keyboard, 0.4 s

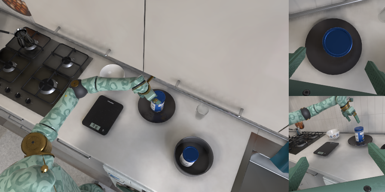R -1 1098 34, -11 11 99, 99 -1 12, 110. L 64 1197 634, 35 90 24, 55 1 -83, 110. Camera 1411, 2 89 46, 100 -2 0

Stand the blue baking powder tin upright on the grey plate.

L> a11 r14 s8
